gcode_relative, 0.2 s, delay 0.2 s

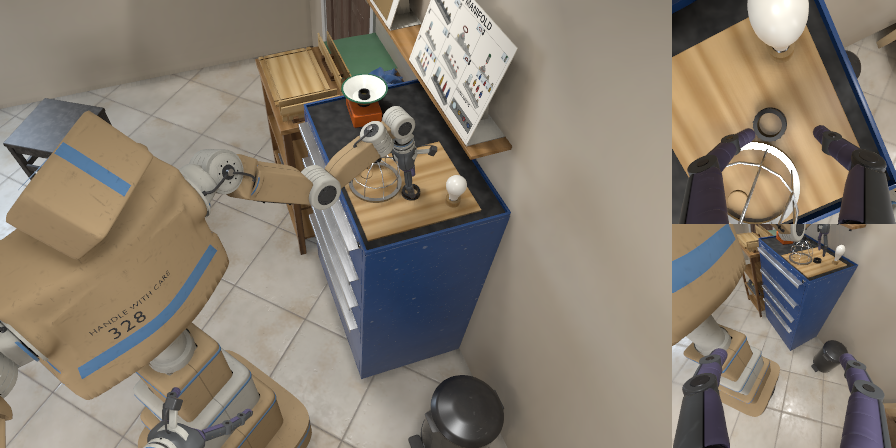R 316 -72 266, -24 73 -64, 94 34 4, 126, tips 0 -74 146, 0 74 147. L 261 763 83, 21 12 -97, 51 -86 0, 67, tips 0 42 146, 0 -42 146. Base. Camera 714 -171 1227, -38 47 -79, 80 60 -3

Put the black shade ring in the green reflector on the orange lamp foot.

T2 G91 G1 X-3.7 Y4.0 Z1.4 A-0.3 B0.3 C-1.2 S67.1
